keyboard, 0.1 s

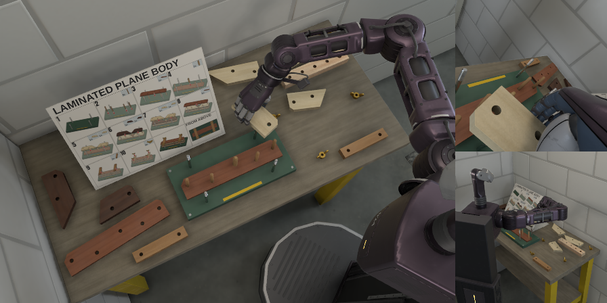R 86 1018 493, -1 100 -1, -71 -1 -70, 53, tips 12 7 105, 17 73 105, 3 73 105, -11 73 103, -23 69 92. Base. Camera 1177, 1 94 35, 100 -1 0

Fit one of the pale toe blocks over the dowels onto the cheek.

> d1 f1 s5 q4 x15
